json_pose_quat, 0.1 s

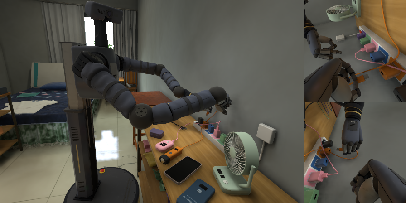R 726 -137 183, 64 21 -74, 2 96 29, 0, tips 21 44 80, 17 47 124, 6 43 75, -10 40 66, -21 34 61. L 699 3 144, 87 22 -44, -27 96 -4, 0, tips 18 -37 106, 20 -52 107, 6 -43 69, -10 -41 61, -22 -40 56. Base. Camera 377 -883 442, -4 96 -28, 100 5 3
{"right": {"position": [0.726, -0.137, 0.183], "rotation": [0.336, 0.058, 0.930, 0.136], "gripper": 0.000, "thumb": [0.021, 0.044, 0.080], "index": [0.017, 0.047, 0.124], "middle": [0.006, 0.043, 0.075], "ring": [-0.010, 0.040, 0.066], "little": [-0.021, 0.034, 0.061]}, "left": {"position": [0.699, 0.003, 0.144], "rotation": [0.526, -0.124, 0.839, 0.055], "gripper": 0.000, "thumb": [0.018, -0.037, 0.106], "index": [0.020, -0.052, 0.107], "middle": [0.006, -0.043, 0.069], "ring": [-0.010, -0.041, 0.061], "little": [-0.022, -0.040, 0.056]}, "base": [0.000, 0.000, 0.000]}

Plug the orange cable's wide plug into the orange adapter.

{"right": {"position": [0.726, -0.138, 0.184], "rotation": [0.338, 0.060, 0.929, 0.136], "index": [0.018, 0.048, 0.125], "little": [-0.020, 0.034, 0.061]}, "left": {"position": [0.702, 0.007, 0.128], "rotation": [0.528, -0.123, 0.838, 0.054], "thumb": [0.018, -0.040, 0.104], "index": [0.020, -0.048, 0.105], "ring": [-0.010, -0.041, 0.062], "little": [-0.021, -0.040, 0.056]}}
